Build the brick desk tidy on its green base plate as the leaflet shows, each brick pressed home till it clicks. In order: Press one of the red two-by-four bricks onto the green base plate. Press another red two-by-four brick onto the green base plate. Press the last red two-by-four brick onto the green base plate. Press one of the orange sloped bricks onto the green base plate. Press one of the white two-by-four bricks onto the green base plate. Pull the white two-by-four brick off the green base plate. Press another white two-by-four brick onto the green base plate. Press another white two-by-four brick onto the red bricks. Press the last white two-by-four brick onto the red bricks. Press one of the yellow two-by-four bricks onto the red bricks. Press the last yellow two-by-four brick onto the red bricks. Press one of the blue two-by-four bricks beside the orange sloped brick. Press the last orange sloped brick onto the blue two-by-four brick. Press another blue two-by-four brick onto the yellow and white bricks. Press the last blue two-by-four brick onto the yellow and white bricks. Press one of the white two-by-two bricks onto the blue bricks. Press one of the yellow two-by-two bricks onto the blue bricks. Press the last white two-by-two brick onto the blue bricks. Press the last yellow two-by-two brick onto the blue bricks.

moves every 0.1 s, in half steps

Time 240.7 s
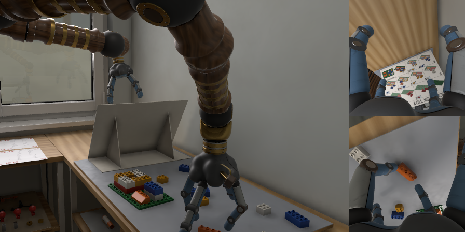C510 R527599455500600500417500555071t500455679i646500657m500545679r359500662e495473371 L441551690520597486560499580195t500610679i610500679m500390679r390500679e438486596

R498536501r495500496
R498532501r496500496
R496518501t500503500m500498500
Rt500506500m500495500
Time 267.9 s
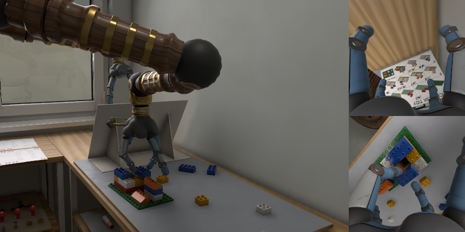C510 R475592533502600496581500559040t500470679i646500658m500530679r355500658e512500440 L441551690520597485560500580195t500610679i610500679m500390679r390500679e438486596

R497514499t500503500m500497500
R499506498t500505500m500495500
Rt500505500m500495500
R499496498t500505500m500495500
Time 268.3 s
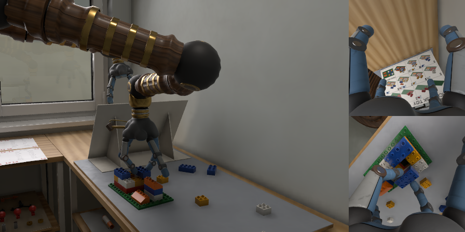C510 R475593533502600496581500559031t500475679i646500658m500526679r355500658e511501441 L441551690520597485560500580195t500610679i610500679m500390679r390500679e438486596

R499494498t500505500m500495500
R499494498t500510495i497500502m500486493r502500502
R499494498t500518489i493500506m500472483r508500506
R502494499500504500500t500520487i492500506m500469479
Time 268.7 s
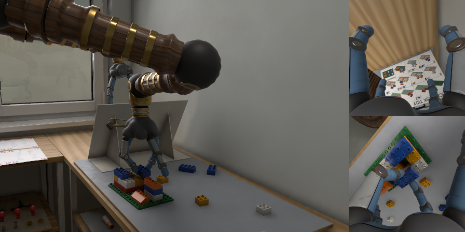C510 R475592533503600496581500559025t500478678i641500661m500523679r359500662e511501441 L441551690520597485560500580195t500610679i610500679m500390679r390500679e438486596

R504494501500508500500t500518489i492500506m500472483r508500506
R503498501500508500500t500518489i492500506m500472482r508500506
Rt500520487i492500505m500470480r508500505
Rt500521487i492500505m500469480r508500505
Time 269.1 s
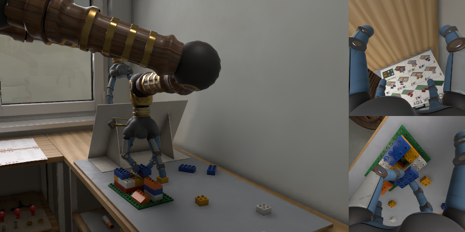C510 R476592534502600496583500555025t500478678i631500669m500523678r369500669e511501441 L441551690520597485560500580195t500610679i610500679m500390679r390500679e438486596

Rt500522487i492500505m500468479r508500505
Rt500524485i492500505m500465476r508500505
R499504498500498500500i491500505r509500505e500496506
R500510500i491500504r509500504
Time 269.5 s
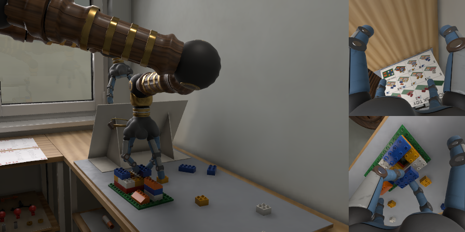C510 R476592534502600496583500556025t500478678i621500674m500522678r379500675e511501442 L441551690520597485560500580195t500610679i610500679m500390679r390500679e438486596

R499510498500498500500i493500503r507500503
R496504495
R495498498
R496498499
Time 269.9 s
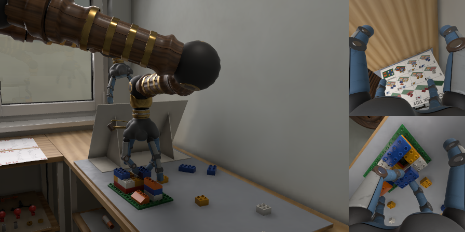C510 R476594534502600496582501557025t500478678i616500676m499523678r384500677e511501442 L441551690520597485560500580195t500610679i610500679m500390679r390500679e438486596

R498502501
R502508499
R502518499
R501526497
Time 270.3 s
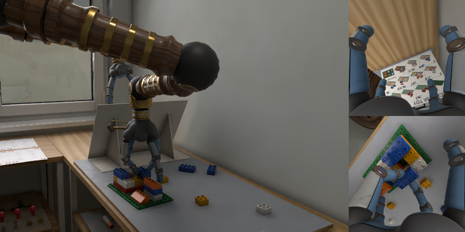C510 R476595534502600496582501557024t500478677i616500676m499522677r384500677e511502442 L441551690520597485560499580195t500610679i610500679m500390679r390500679e438486596

R501524497
hold
R499520498t500524485m501465476
hold
R501518497t500519489m501472483
R501512497t500506497m500490496
R499504498t500499500m500500501
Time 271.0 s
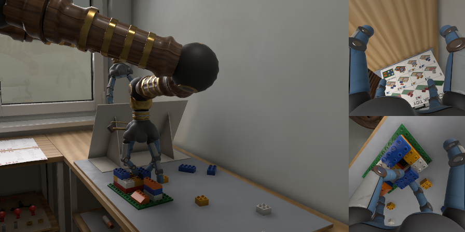C510 R476595534502600496582501557025t500478677i616500676m499522677r384500677e511503442 L441551690520597485560499580195t500610679i610500679m500390679r390500679e438486597

R499500498t500499500m500501500
R499494498t500499500m500502500
R499474498t500499500e504486501
R503456501t500496500i505500498m500505500r494500497e508472504
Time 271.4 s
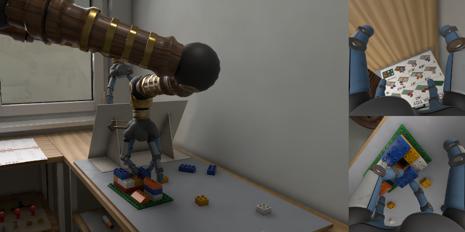C510 R476593534502600496582501557030t500475678i616500676m499525678r384500677e511501442 L441551690520597485560500580195t500610679i610500679m500390679r390500679e438486596

R523448522500492500500t500495501i517500491m500506501r483500491e509466514
R546452545501482502500t500497501i520500488m501504501r480500488e508464529
R568472565501474502500i519500488r481500487e504472541
R581494578503470501500i513500490r486500490e498484554
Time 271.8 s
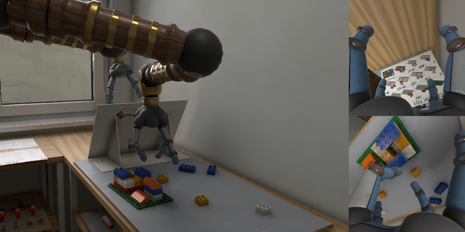C510 R485584543502600497575501566039t500471679i636500665m500529678r365500665e513494447 L441551690520597486560499580195t500610679i610500679m500390679r390500679e438486596

R584504583503470501500i509500493r490500493e493492564
R584506583503470501500t500499500e490494567
R584512583504468501500i503500497r498500498e485502571
R582520581504470501500i501500499e479510573
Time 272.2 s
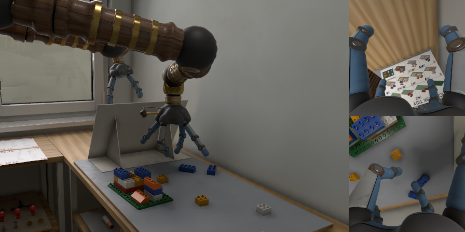C510 R504585562500600498557502582040t500470679i645500659m500530678r355500658e511492462 L441551690520597486560499580195t500610679i610500679m500390679r390500679e438486596

R577536574504472499500i501500499r499500499e473520580
R570548566504474499500e467528575
R548554545503482497500r495500496e469530558
R525550523503492497500r497500497
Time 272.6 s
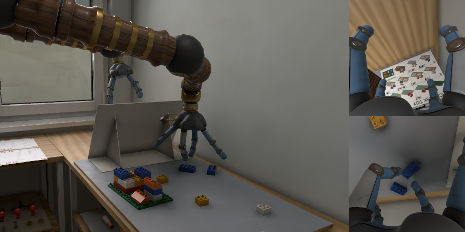C510 R519595577499600499541501591040t500470679i646500658m500530679r355500659e505497477 L441551690520597485560499580195t500610679i610500679m500390679r390500679e438486596

R508530506503496497500
hold
R499500496
hold
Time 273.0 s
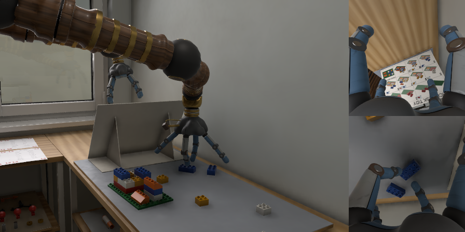C510 R521599578500600500539500592040t500470679i646500658m500530679r354500657e504499478 L441551690520597485560499580195t500610679i610500679m500390679r390500679e438486596

R499504498
R499522498500502500500
R499538496500504500500
R497532497
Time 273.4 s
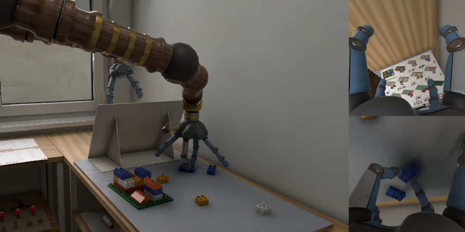C510 R521604578500600500540500592040t500470679i646500658m500530679r354500657e502502479 L441551690520597485560500580195t500610679i610500679m500390679r390500679e438486596

R497516499t500502500m500498500
Rt500504500m500496500
Rt500504500m500496500
R501496496t500504500m500496500
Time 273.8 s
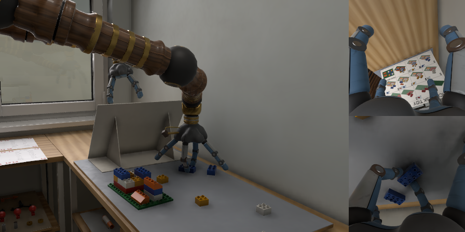C510 R520606578500600500541500591034t500473679i646500658m500527679r354500657e502503480 L441551690520597485560500580195t500610679i610500679m500390679r390500679e438486596

R501492496t500504500m500496500
R499474496t500504500m500495500
R494454494500498500500t500504498i499500501m500493497r501500501e509474497
R480432480500488500500t500514492i494500505m500479487r506500506e521462476
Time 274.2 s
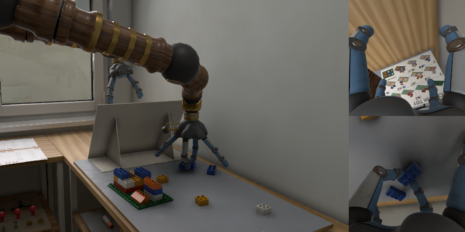C510 R520601578500600500540500592028t500476679i646500658m500524679r354500657e503500478 L441551690520597485560500580195t500610679i610500679m500390679r390500679e438486596

R464420460500480500500t500522486i492500506m500467478r507500506e529460456
R446426438500470500500t500522486i492500506m500469479r508500506e530466436
R433442424501462502500t500524485i492500506m500467477r508500506e528470431
R426460416499456503500i492500506m500466476r508500506e523476428
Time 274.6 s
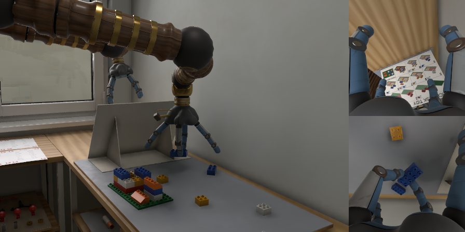C510 R509585566502600501519499598025t500478678i637500665m500522678r363500665e511491463 L441551690520597485560500580195t500610679i610500679m500390679r390500679e438486596

R420474412497454503500t500524485i492500505m500465476r508500505e517482435
R418484412497454503500i492500505r508500505e513486436
R417492410499454503500i492500505r508500505e510492437
R417496410498452501500i492500505r508500505e507494442
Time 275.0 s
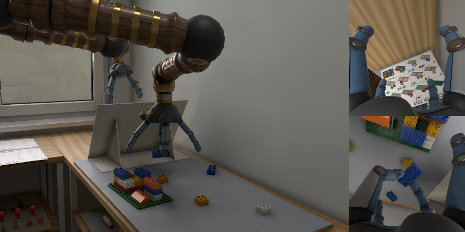C510 R492581547501600501484499599025t500478678i627500671m500522677r373500671e514487447 L441551690520597485560500580195t500610679i610500679m500390679r390500679e438486596

R417502409496452501500i491500504r509500505e505496447
R418510412497454503500i493500504e502500453
R424516419499458503500i494500503r504500502e501500460
R444528439498468501500r503500501e498508477
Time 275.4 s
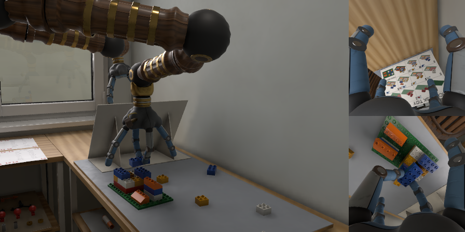C510 R474583528501600501451499587025t500478678i618500676m500522677r381500676e515485436 L441551690520597485560500580195t500610679i610500679m500390679r390500679e438486596

R468534463498482501500e497516491
R484524484499492503500r503500501
R494508496
hold
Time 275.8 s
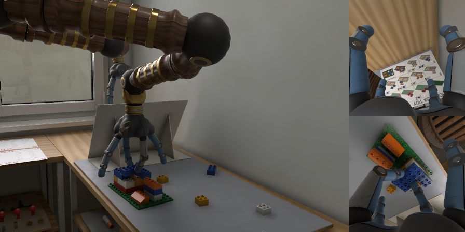C510 R470588524500600501444500583025t500478678i616500677m500522677r384500677e514487434 L441551690520597485560500580195t500610679i610500679m500390679r390500679e438486596

hold
R500510500498502501500
R503522501
R501526502500502500500
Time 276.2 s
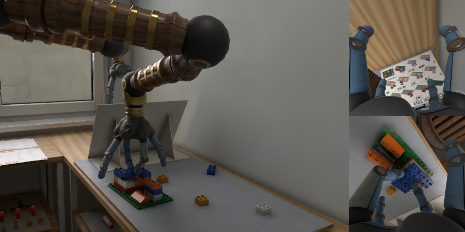C510 R470591524500600500444500583025t500478678i616500677m500522677r384500677e514489435 L441551690520597485560499580195t500610679i610500679m500390679r390500679e438486596

R499522503
R499514504
R499506504
R503500501
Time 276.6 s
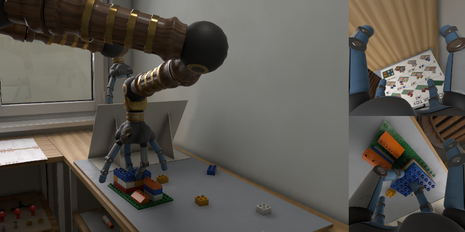C510 R471594525500600500445500584025t500478678i616500677m501522677r385500677e514491436 L441551690520597485560499580195t500610679i610500679m500390679r390500679e438486596

R503500497
R499504496
R495508498
R495520498
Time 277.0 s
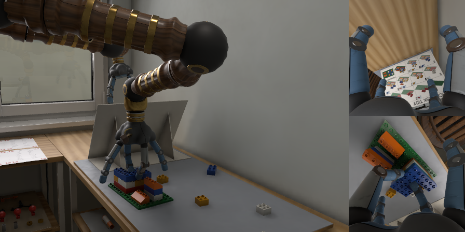C510 R471594525500600500445500584024t500478678i616500677m500522677r385500677e514492435 L441551690520597485560500580195t500610679i610500679m500390679r390500679e438486596

R497530497
R497526497
hold
hold
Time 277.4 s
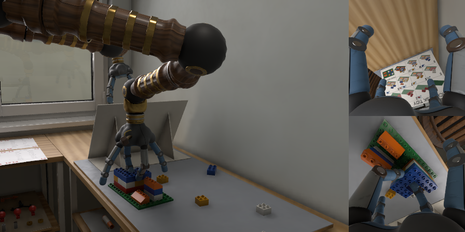C510 R471596525500600500445500583024t500478677i616500677m500522676r385500677e513493435 L441551690520597485560499580195t500610679i610500679m500390679r390500679e438486596

R497522497
Rt500518489m500473484
R497514497t500507497m500490496
R497506497t500499500m500500501
R497502497m500501500
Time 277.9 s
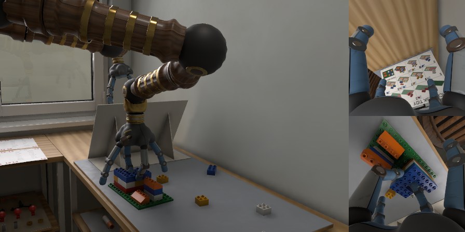C510 R471596525500600500445500584027t500476678i616500677m500522677r385500677e513493436 L441551690520597485560500580195t500610679i610500679m500390679r390500679e438486597

R497494497t500499500m500502500e501492504
R499472498t500499499m500502499e505476502
R505452502500498500500t500496500i506500497m500504500r494500497
R533446522500490500500t500494501i517500491m500506501r484500491
